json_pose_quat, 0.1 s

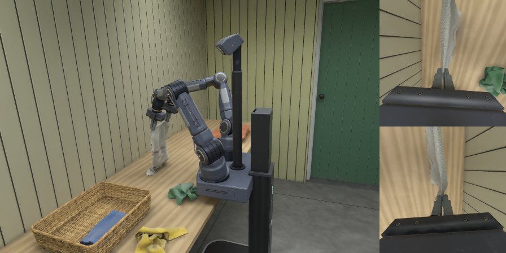R 520 -227 1137, 32 0 -95, 95 0 32, 4. L 522 -32 1136, 32 0 -95, -95 0 -32, 4. Base. Camera -357 1399 1612, 38 -88 -28, -92 -39 -5
{"right": {"position": [0.520, -0.227, 1.137], "rotation": [0.115, 0.699, 0.696, 0.117], "gripper": 0.004}, "left": {"position": [0.522, -0.032, 1.136], "rotation": [0.117, -0.696, 0.699, -0.115], "gripper": 0.004}, "base": [0.000, 0.000, 0.000]}

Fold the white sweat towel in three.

{"right": {"position": [0.499, -0.227, 1.115], "rotation": [0.095, 0.702, 0.699, 0.097], "gripper": 0.003}, "left": {"position": [0.500, -0.032, 1.113], "rotation": [0.098, -0.699, 0.702, -0.095], "gripper": 0.002}}
